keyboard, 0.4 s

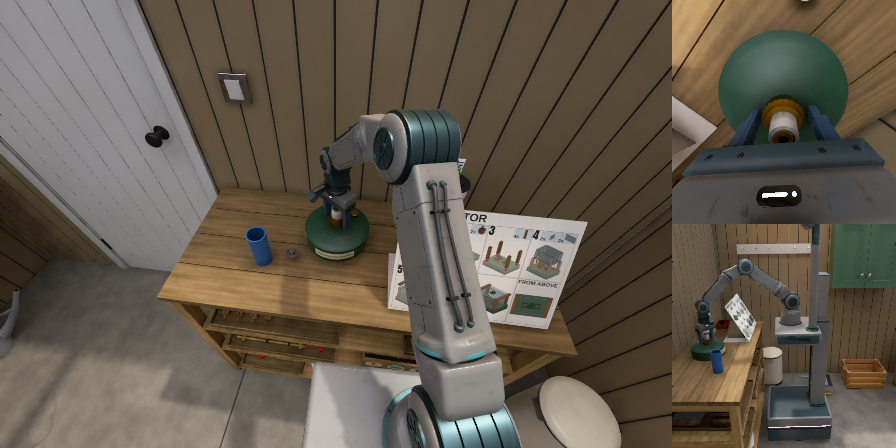R 2 656 604, 0 100 1, -71 0 70, 69. Base. Head 6 49. Camera 1552, 0 75 66, 100 0 0

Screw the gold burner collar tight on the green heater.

> q48 l1
